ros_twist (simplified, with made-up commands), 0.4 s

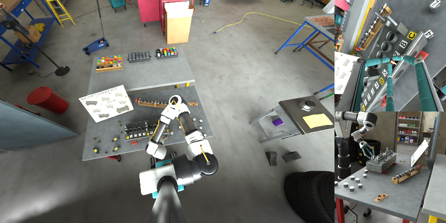R 368 -1 122, 73 -3 -68, -68 3 -73, 10, tips 0 -8 198, 13 6 199, -11 5 199. Base. Camera 44 -17 1138, 45 -10 -89, -23 -97 0

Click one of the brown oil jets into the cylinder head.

twist: {linear: {x: -0.008, y: -0.003, z: 0.007}, angular: {x: 0.01, y: 0.56, z: 0.00}}
gripper: {position: 0.000}
thumb: {thumb_x: 0.000, thumb_y: 0.000, thumb_z: 0.000}
index: {index_x: 0.000, index_y: 0.000, index_z: 0.000}
middle: {middle_x: 0.000, middle_y: 0.000, middle_z: 0.000}
cmd_vel: {linear: {x: 0.000, y: 0.000}, angular: {z: 0.000}}
